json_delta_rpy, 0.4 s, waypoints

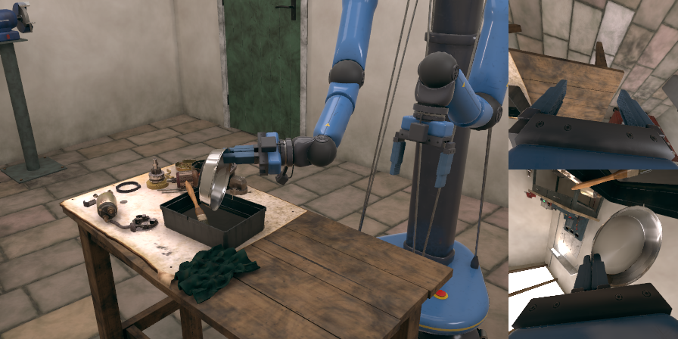R 720 -155 182, 73 -68 0, 58 63 -53, 5. L 514 223 170, 21 1 -98, 0 100 1, 94. Camera 1437 659 601, -65 -66 -39, -70 71 -3

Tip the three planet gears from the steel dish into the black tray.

{"right": {"position": {"x": -3.4, "y": 11.8, "z": 6.6}, "rotation": {"roll": 6.1, "pitch": 2.1, "yaw": -0.4}, "grip": 0.00}, "left": {"position": {"x": -0.3, "y": 0.0, "z": 0.3}}}
